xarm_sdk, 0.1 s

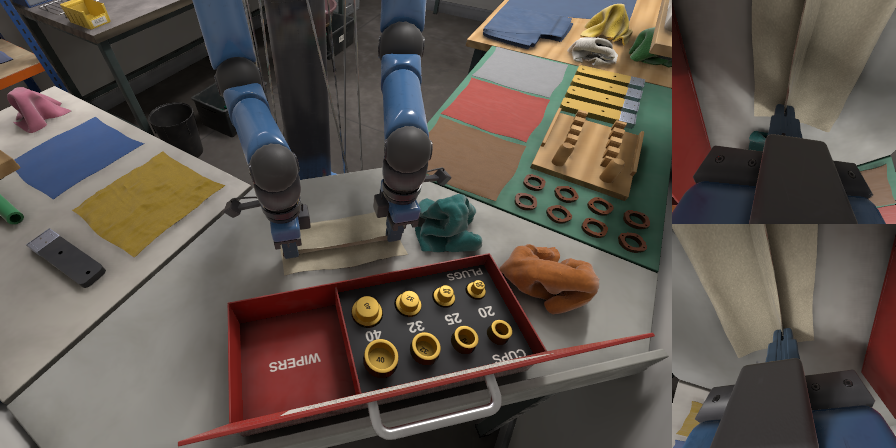R 531 -205 25, 0 0 -100, 99 -14 0, 2. L 563 11 26, 0 0 -100, -99 14 0, 2. Base. Camera 969 -246 625, -61 19 -77, 33 95 -2
right.set_servo_cartesian([530.8, -204.7, 25.0, -179.9, -0.2, 81.9])
right.set_gripper_position(20)
left.set_servo_cartesian([562.9, 11.4, 25.6, 179.8, 0.2, -97.9])
left.set_gripper_position(20)
base.move(0.0, 0.0, 0.0)

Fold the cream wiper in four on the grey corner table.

right.set_servo_cartesian([531.0, -204.8, 24.7, -179.9, -0.2, 81.9])
right.set_gripper_position(382)
left.set_servo_cartesian([563.1, 11.3, 25.2, 179.9, 0.3, -97.9])
left.set_gripper_position(382)
